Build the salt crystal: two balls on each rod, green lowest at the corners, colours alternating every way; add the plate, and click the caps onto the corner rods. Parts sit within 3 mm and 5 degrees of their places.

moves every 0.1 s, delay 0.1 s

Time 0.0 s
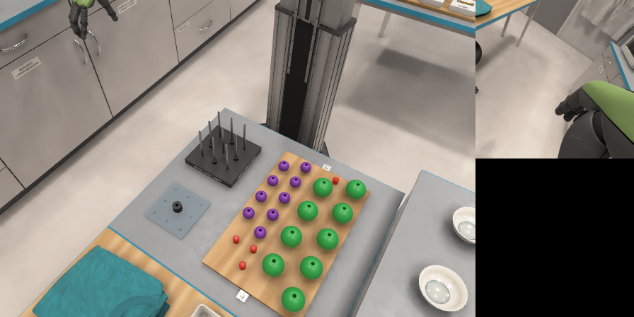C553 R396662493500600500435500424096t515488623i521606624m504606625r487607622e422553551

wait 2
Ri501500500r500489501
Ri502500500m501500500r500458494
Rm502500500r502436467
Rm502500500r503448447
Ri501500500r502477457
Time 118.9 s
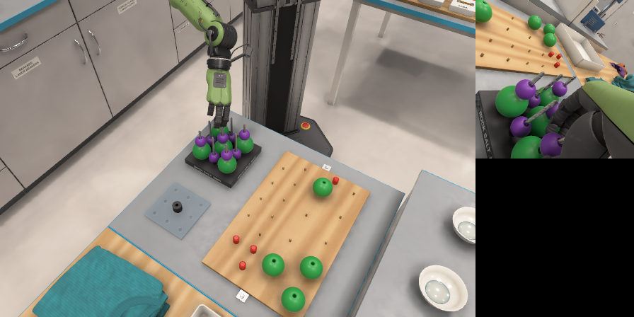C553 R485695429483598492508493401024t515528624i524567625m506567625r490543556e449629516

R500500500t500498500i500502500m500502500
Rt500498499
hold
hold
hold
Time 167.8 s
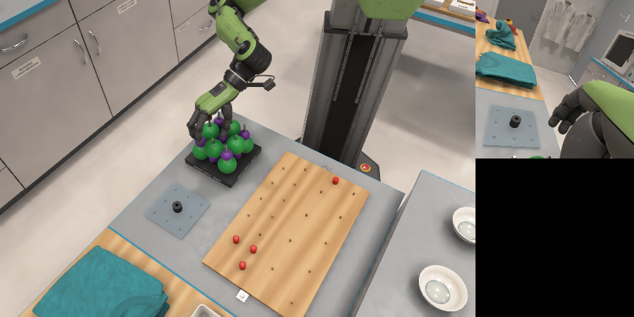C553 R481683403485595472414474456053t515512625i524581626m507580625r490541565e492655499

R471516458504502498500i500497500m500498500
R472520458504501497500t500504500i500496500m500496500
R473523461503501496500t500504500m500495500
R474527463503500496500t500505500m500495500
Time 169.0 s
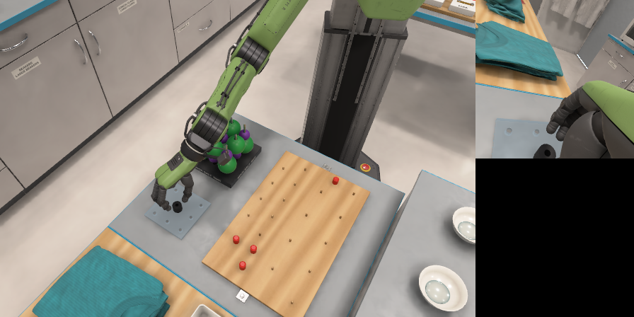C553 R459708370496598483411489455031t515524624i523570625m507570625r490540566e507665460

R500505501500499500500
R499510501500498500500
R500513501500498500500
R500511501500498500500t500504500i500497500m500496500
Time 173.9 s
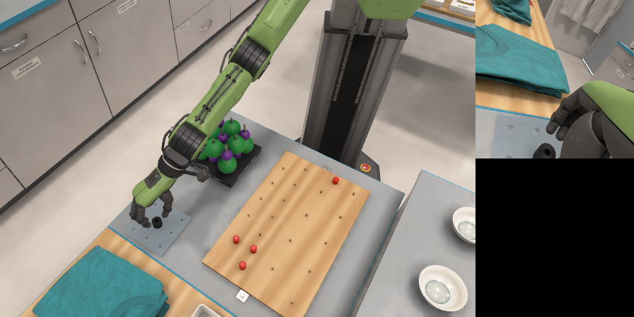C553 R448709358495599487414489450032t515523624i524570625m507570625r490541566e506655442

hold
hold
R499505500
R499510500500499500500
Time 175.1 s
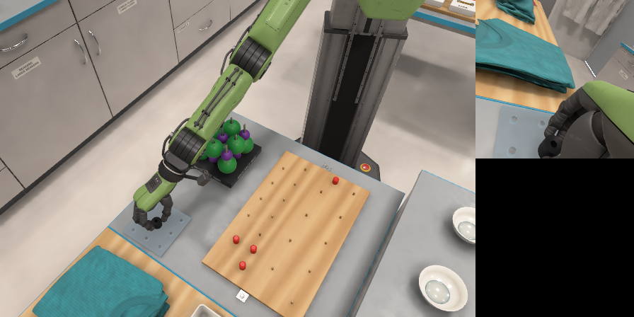C553 R447714358495599486415488448021t515527624i524563626m507562626r490541566e507655441

Ri500499500m500499500
R500499501t500506499i499497499m499498499r500500499
R500491501500501500500t501512497i499494498m499496497r500500497
R500479501500502500500t501513497i499494498m499494497
R500466500500504500500t501510498m500496498r500500497
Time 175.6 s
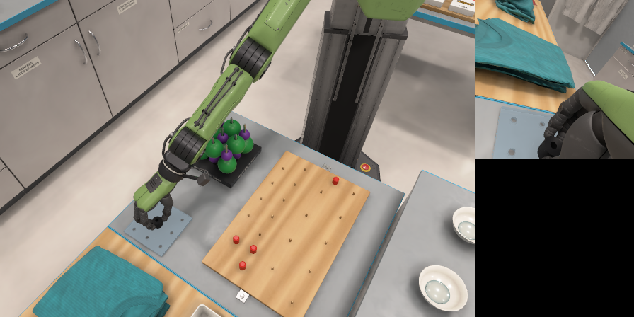C553 R447713359495599486415489448018t515527624i524561625m506560625r490541565e506655442

R501459500500504500500r500500497
R500461499500504500500t501511497m500495498
R500470500500503500500t501512497i499494498r500500497
R500484500t501513497r500501497
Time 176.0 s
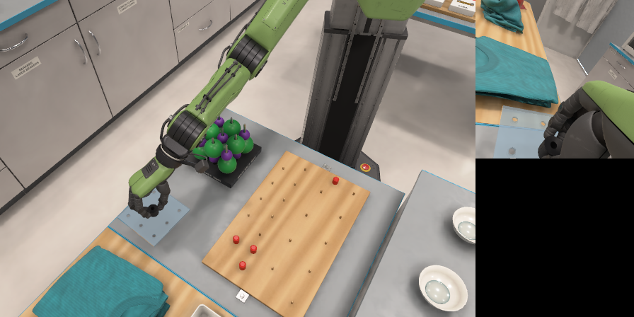C553 R447698359494599487412488453017t515528624i524561625m506559625r490541561e504654444

R501494500t501514497i499492498m500493498
Rr500501497
hold
hold
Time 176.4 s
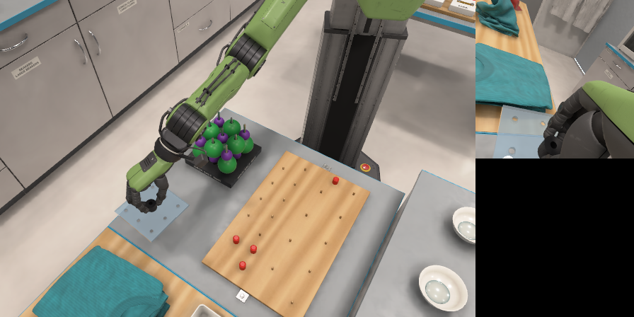C553 R447693359494599487412488455017t515528624i524560625m506559625r490542558e504654444

R500495500t501514496r500501499e500495499
R500487500e500487499
R500479500e500480499
R501474500e499477499
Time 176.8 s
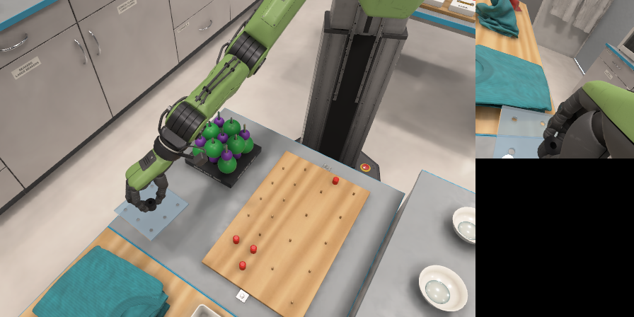C553 R447691359494599487412488455017t515528624i524560625m506559625r490543556e504651444

R500472500e499477500
R500474500e499477500
R500478501e500478500
R500484501e501480500
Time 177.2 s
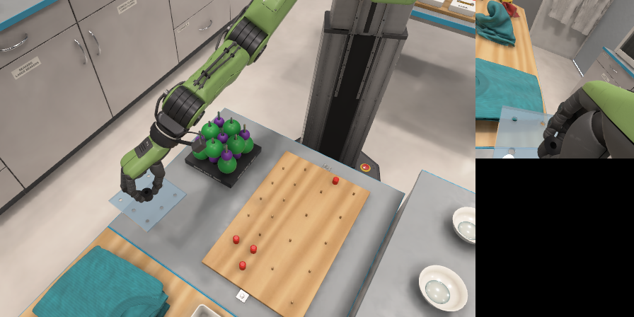C553 R447680359493599487412488455017t515528624i524560625m506559625r490543556e503641444

hold
R501499500
hold
hold
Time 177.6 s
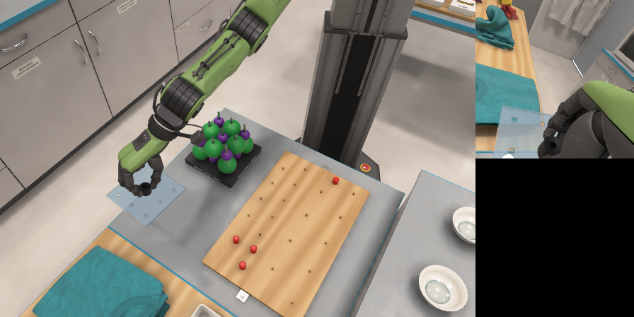C553 R447676359494599487412488455017t515528624i524560625m506559625r490543556e504636444

hold
B500500499
B500500489
B500500472
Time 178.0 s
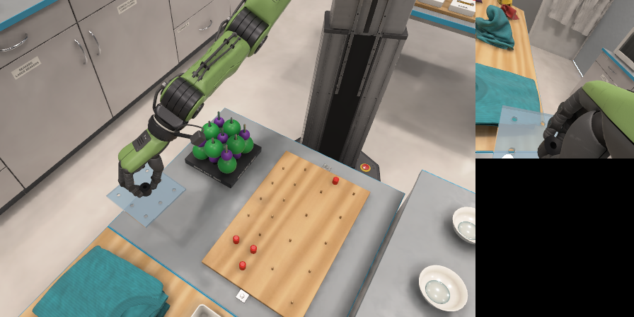C553 R447676359494599487412488455017t515528624i524560625m506559625r490543556e504636444

R499499501 B500500457
R498499502 B500500454
B500500464
B500500481
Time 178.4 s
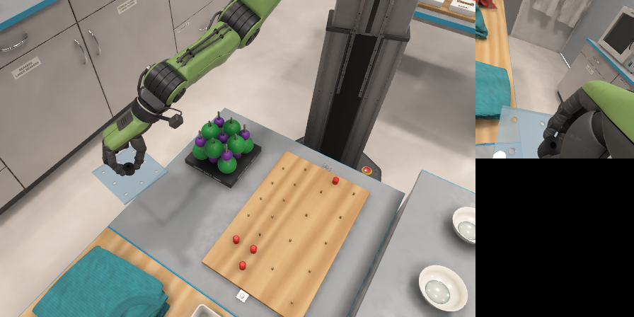C553 R433676376492599488407488464017t515528624i524560625m506559625r490543556e499636454

R503499497
hold
hold
hold
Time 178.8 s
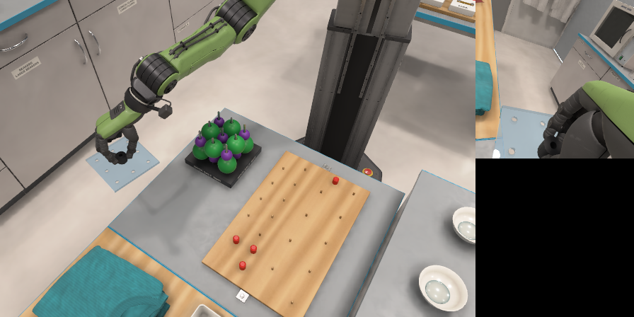C553 R430676381492599488406488467017t515528624i524560625m506559625r490543556e497636457

hold
hold
hold
R507497503
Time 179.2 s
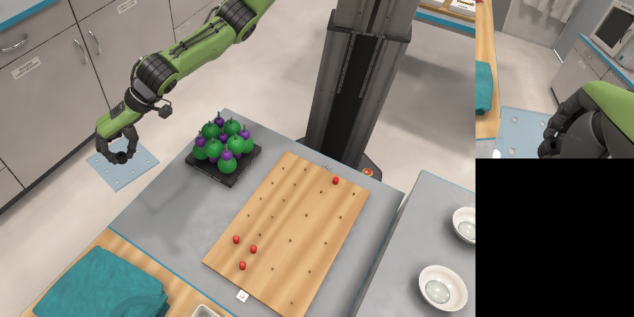C553 R430676381492599488406488467017t515528624i524560625m506559625r490543556e497636457

R515496508
R524496514500500501500
R530496517
R534498519501499500500
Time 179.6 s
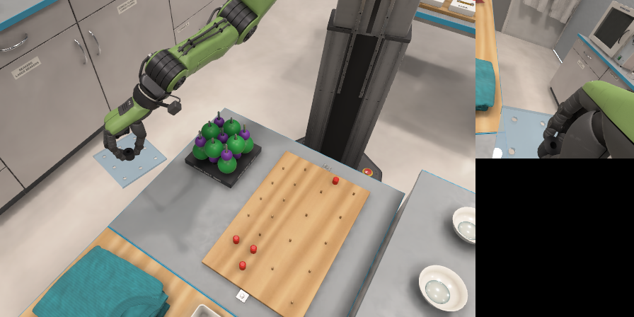C553 R435675384491599488406487467017t515528624i524560626m506559625r490543556e499640463

R535499518501498500500
R535501518501498500500
R535501518501497500500
R536501519501497500500
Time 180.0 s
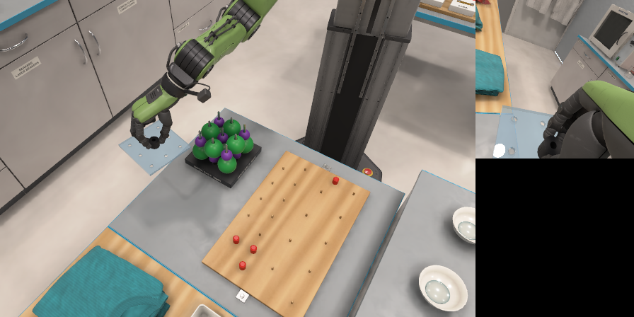C553 R450674392490599488407487465017t515528624i524560625m506559625r490543556e501647475

R536501519500496499500
R536502519500496499500
R535503518500496499500
R535504518500495498500
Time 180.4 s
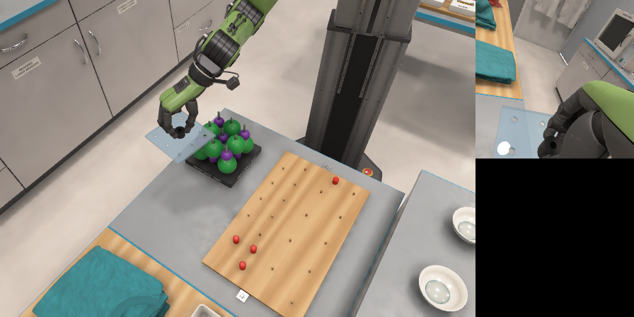C553 R464675401491599488409487460017t515528624i524560625m506559625r490543556e505651487

R536505518500495498500
R536505518500496497500
R534506518500496497500
R528508515500496497500
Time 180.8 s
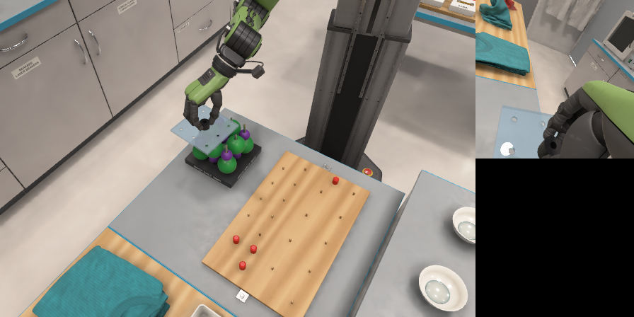C553 R477676408493599487411488455017t515528624i524560625m506559625r490543556e509654498

R521509511500496498500t500515496m500495498
R511506505
hold
R502500499
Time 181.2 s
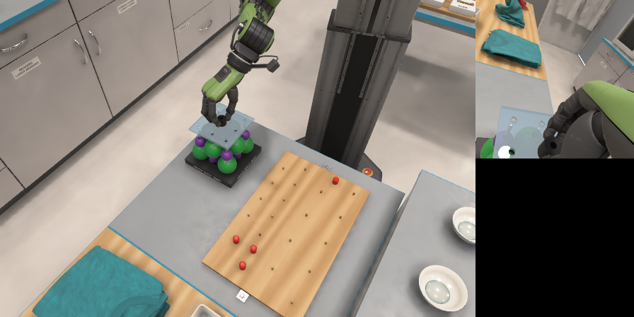C553 R488679414498599487414491450017t514528624i524560626m507560626r490543556e513655504

hold
hold
R500500500501501499500
R499501500501502499500
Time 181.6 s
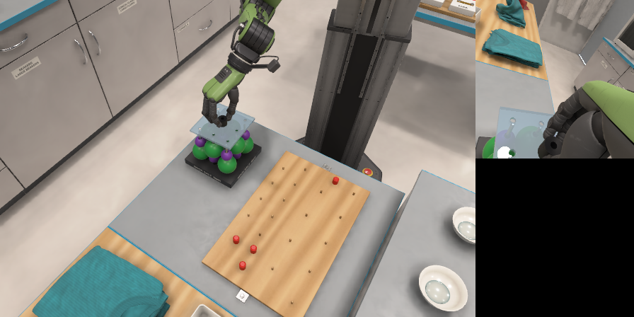C553 R488679414498599487414492450017t514528624i524560625m507560626r490543556e513656504

R499503500
R499504500500501499500t502514496i498492497m499494497
R500505501500501499500
R500505500
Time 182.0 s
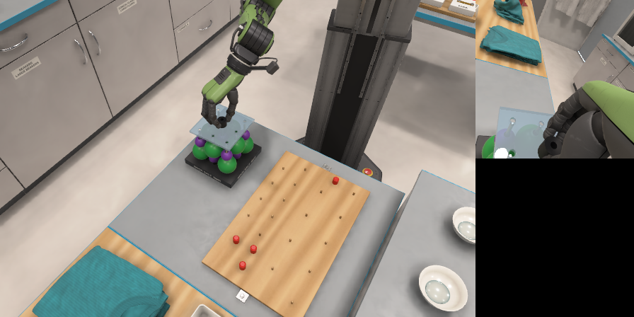C553 R488680414499599488413493451017t514528624i524560625m507560626r490543556e514656504

R500507500500500499500
R500508500
R500509500500500499500
R500508500t502511497i499495498m500496498
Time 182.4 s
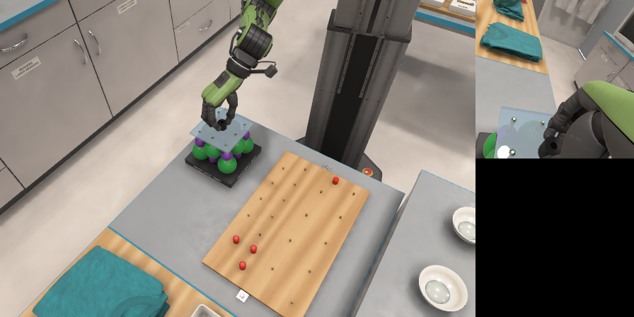C553 R488684414500599488412494452017t514528624i524560625m506559625r490543556e514656504

R500505500t501504499i500498499m500499499
Rt500499500i500501500m500501500
Rt500498500i500502500m500502500
Rt500497500i500503500m500503500
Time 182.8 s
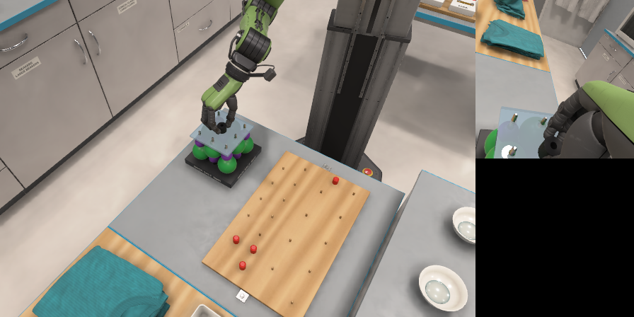C553 R487686414501599488412495452019t514527624i524561625m506560625r490543556e515656504

Rt500496500i500504500m500504500
Rt500497500i500504500m500504500
Rt500501500i500504500m500505500r500498505
Rt501502500r500499505
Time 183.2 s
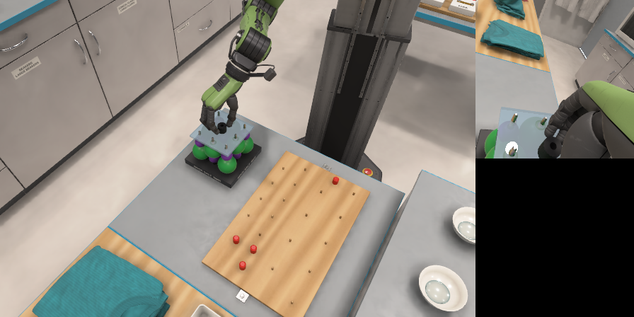C553 R487686414501599488412495452025t514524624i524564625m506564625r490543556e515656504

Rr500499505
Rt501501500r500499505
Rt500501500r500499505
hold
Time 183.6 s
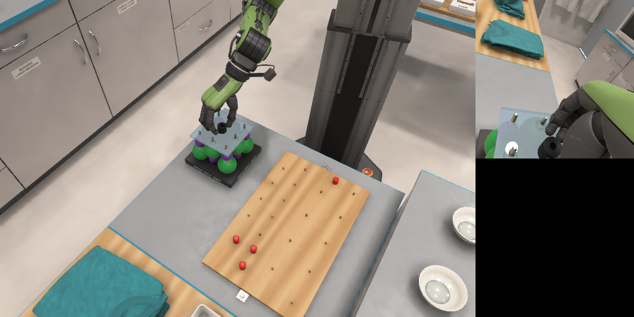C553 R487686414501599488412495452028t515525624i524567625m506568625r490541561e515656504

R501499500
R501491500500502500500
R501484497500503500500t500503500i500498500m500498500
R503487479500498499500t500505499
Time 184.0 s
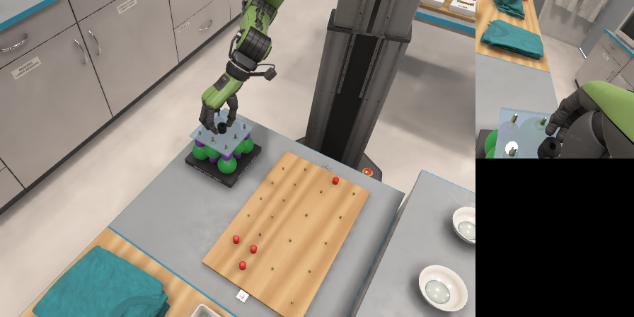C553 R488685414501599488412495453027t515526624i524567625m506568625r490540566e515656504

R505496460501492499500t500502500
R506503450502488499500t501505499i499498499m500498499
R507506448502486500500t500498500i499500500m501500500
R508508449501485501500t500499500
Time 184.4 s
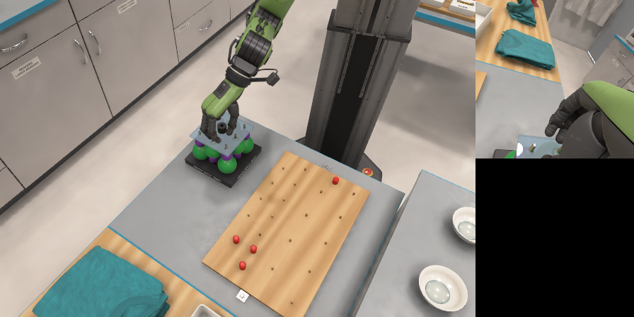C553 R489682400504599489416497445021t515529624i524565625m506566625r490540566e519660489

R508510450501484502500i500501501m500500501
R507512451502484502500
R507513450502484502500
R507516450502485503500
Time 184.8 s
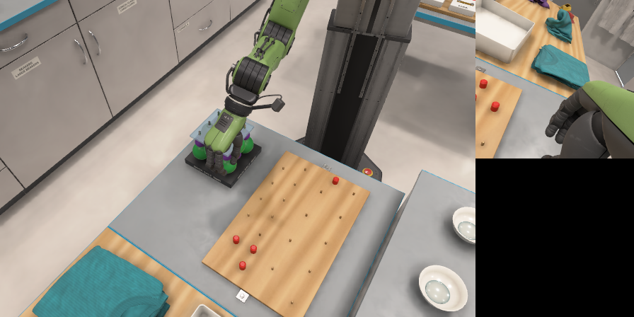C553 R492686379504600493431498427022t515528624i523566626m506566626r490540566e526659469

R507518452502485503500
R507521455502487502500
R506524459502489502500
R505527466501491502500
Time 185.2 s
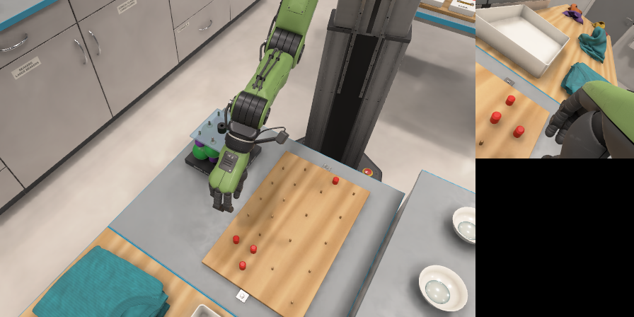C553 R495694358502600498448499414022t515528624i523566626m506565626r490540566e529652450

R504529474501493501500
R502525485
R500519494499499500500
R499511500
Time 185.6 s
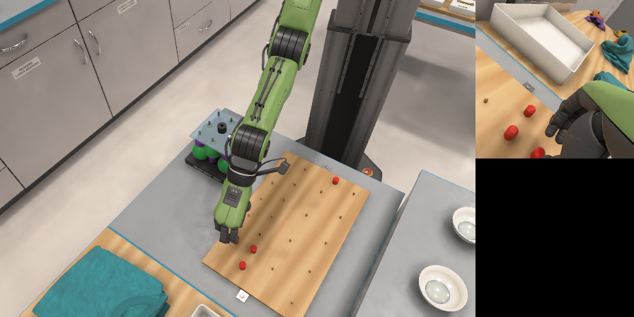C553 R497704347500600501458501409022t515528624i523566626m506565626r490540566e530643437

hold
hold
hold
hold
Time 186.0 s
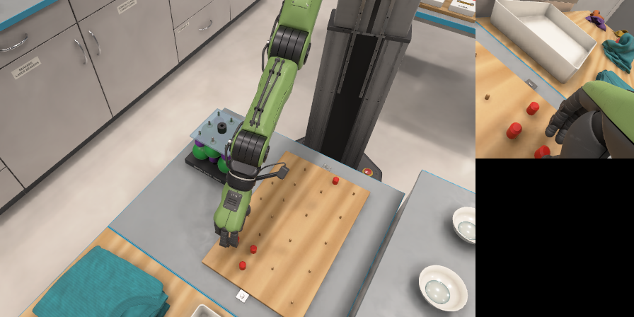C553 R497708346500600500458500409022t515528624i523566626m506565626r490540566e530643436

hold
R499501500
hold
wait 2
R500505501500499500500
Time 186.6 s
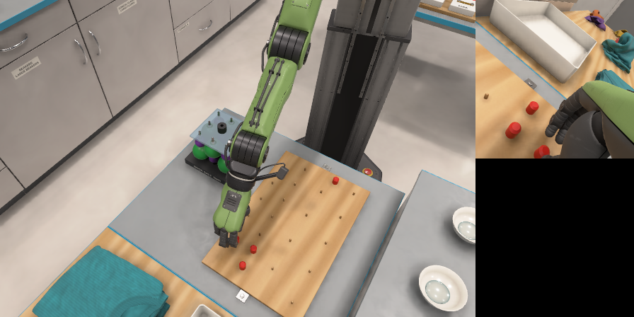C553 R497708346500600500458500409022t515528624i523566626m506565626r490540566e529642436

R501510502
R501512501
R500510500t500503501i500495500m500495500
R500506500t500504501i500494500m500494500
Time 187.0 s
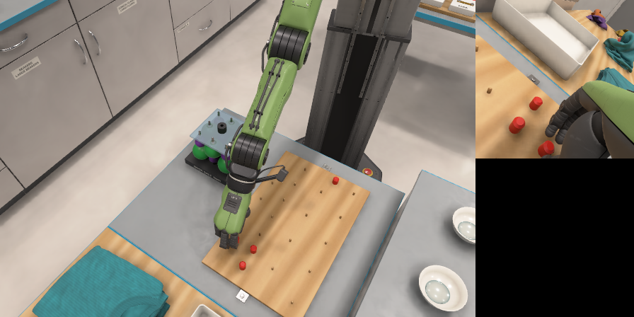C553 R497711347500600500458500409022t515528624i523566626m506565626r490540566e529642436

Rt500504500i500494499
Rt500506500i500494500m500494500
R500500500t500506500i500495500m500494500
Rt500500499i501500500m500494500
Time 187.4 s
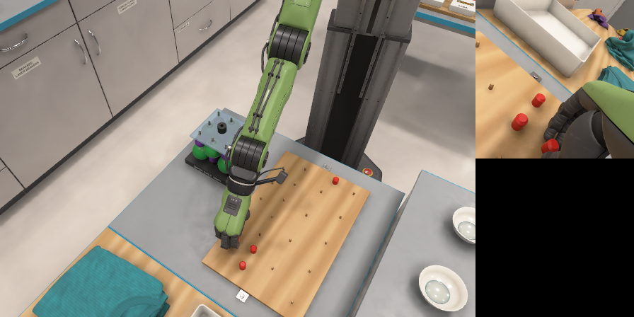C553 R497713347500600500458500409013t515532625i523560625m506560626r490540566e529641435

Rt500504499i500498499m500498499
Rr500500498
Rt500506499
R500500500r500500497
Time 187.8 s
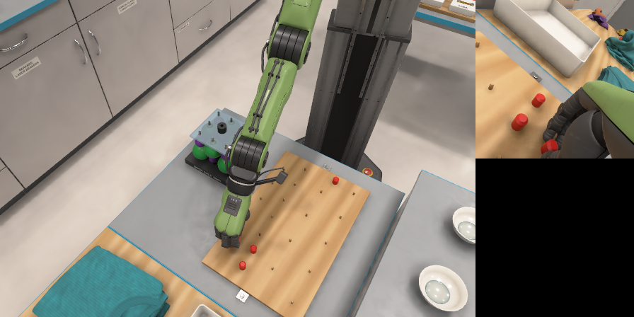C553 R497713347500600500458500409010t515532625i524558626m506556626r490541566e529641435

R500499500
R500494499
R500488500
R500479505501501500500
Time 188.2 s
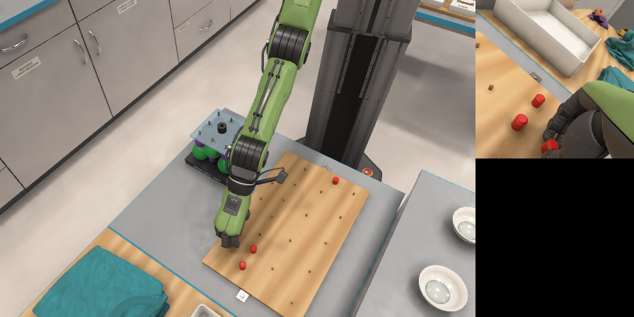C553 R497712347500600500458500409010t515533625i524558626m506557626r490541563e529641435

R501472513501502500500
R502470522500503500500
R503473531500504500500
R503475539500505499500
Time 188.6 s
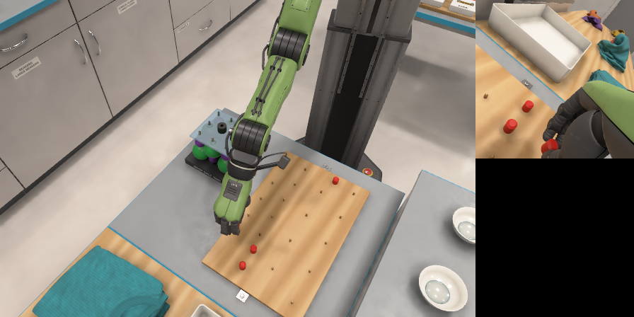C553 R497703350500600500457500410010t515533625i524558626m506557626r490540563e530648443

R504477545500507499500
R504480550500508499500
R504482552501509499500
R504484552501509499500
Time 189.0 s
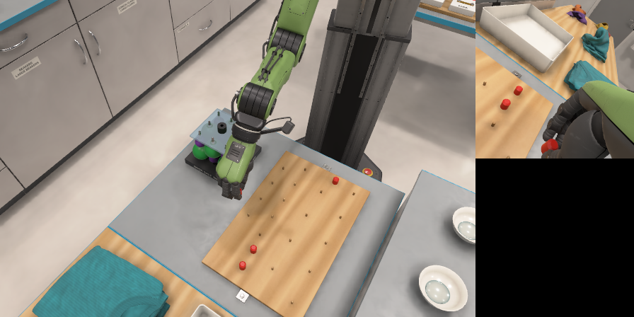C553 R499692367500600499449500414010t515533625i524558626m506557626r490540563e531658461

R504485552501509499500
R504487552501509499500
R504489553501509500500
R504491554501508500500
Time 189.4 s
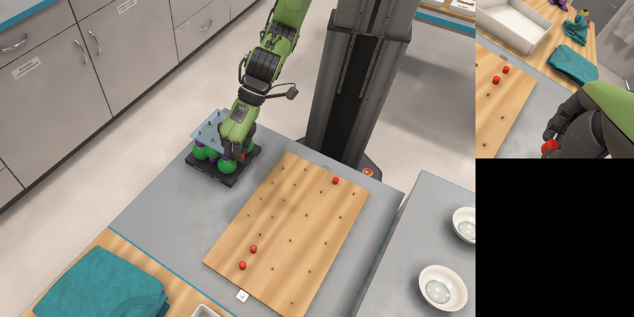C553 R500684392501600499437500422010t515533625i524558626m506557626r490540563e529662480

R504492552501508501500
R504496541501505501500
R503500528501503501500
R501502514
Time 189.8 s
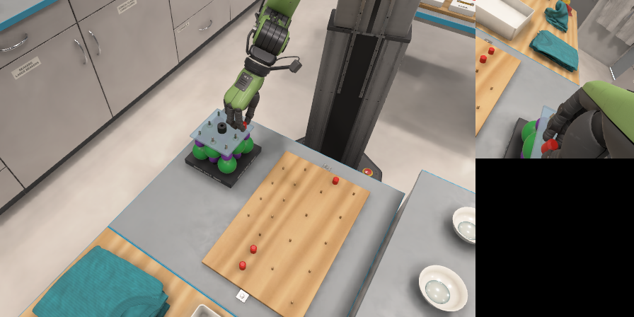C553 R502681413500600500429500429010t515533625i524558626m506557626r490540563e525661499

hold
hold
hold
R501501500
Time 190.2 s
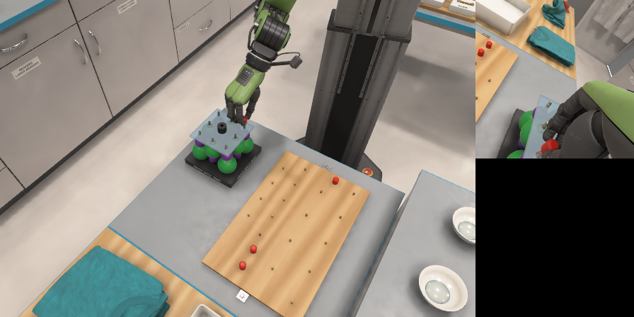C553 R502681417499600500428500430010t515533625i524558626m506557626r490540563e524661503

R502503500500500499500
R501505500
R500507500
R500509500500499500500
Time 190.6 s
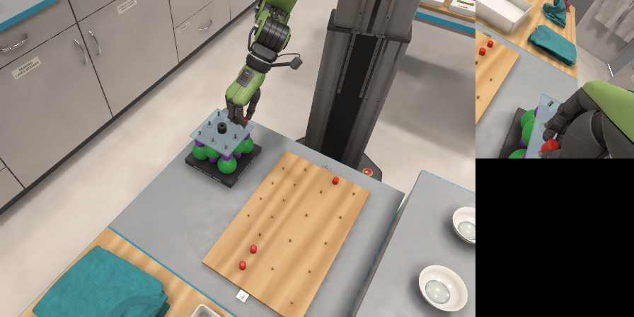C553 R503683417500600500428500430010t515533625i524558626m506557626r490540563e525661503

R501509500500498500500
hold
R500502500
hold
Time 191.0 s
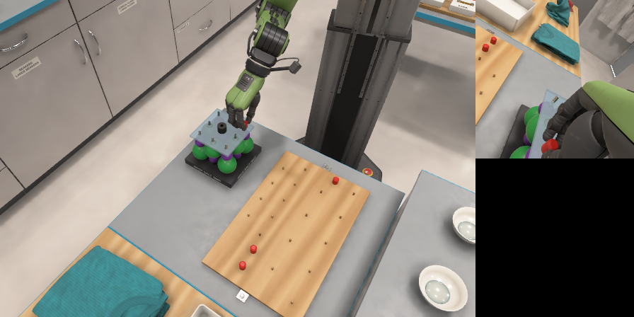C553 R503686417500600500430501429010t515533625i524558626m506557626r490540563e526661505

hold
Rt501506498i499497499m500498498
R500501501t502510497i499495498m500496498r500501498
R501503501500499500500t502513496i499493498m500494497r500500497
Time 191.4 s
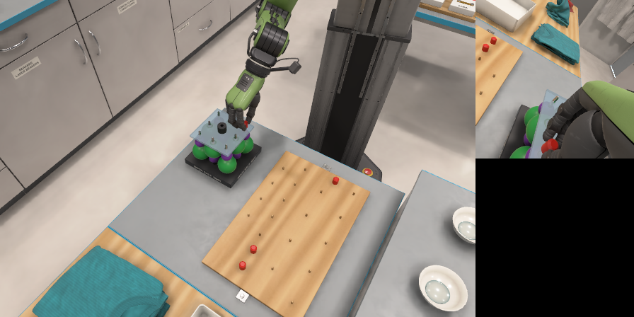C553 R503686417500600500430500429009t515533625i524558626m506557626r490540563e526661505

R501505500r500500497
R500506500t501513496i498492498r500501497
R500507500t502515495i498492497m499493497r500501497
Rt502516495i498491497
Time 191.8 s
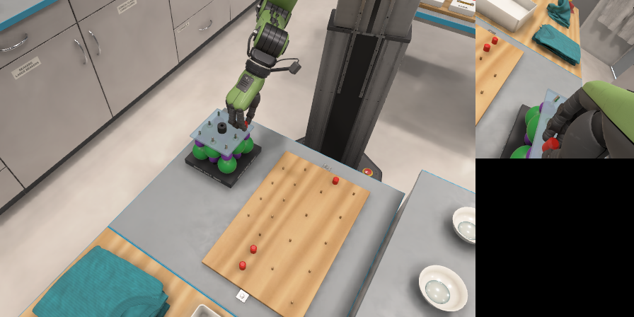C553 R503686417500600500430500428007t515535624i524558626m506557625r490541560e526661505

Rt503517494r500501498
R500503501i498491497
R500500501r500501499
R500498500501501500500
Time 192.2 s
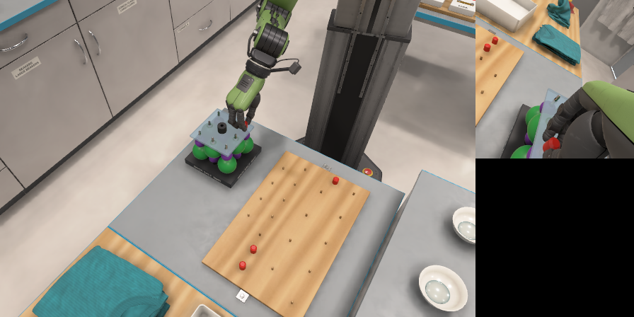C553 R503687417500600500430500428007t514536624i524558626m505557625r490543556e526661505

R500496500
hold
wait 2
Rt501508498i499494498m500497499
Rt499500500i500499500m500499500
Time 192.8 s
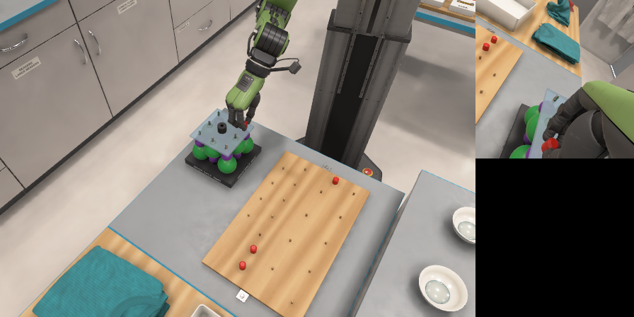C553 R503686417500600501430501429007t515535624i524558626m505556625r490543556e526661505

Rt500499500i500502500m500502500
Rt500498500i500503500m500503500
R501498500t500497499i500504499m500504499
Rt500496500i499505500m500506500r500499502
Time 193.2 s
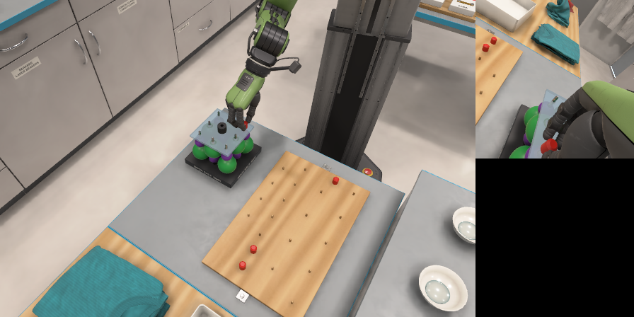C553 R503686417500600500430500429011t515533625i524560626m505558625r490543556e525661505

Rt500497500i499503500r500499505
R500501500r500499505
Rm501501500r500499506
R500500500r500499505
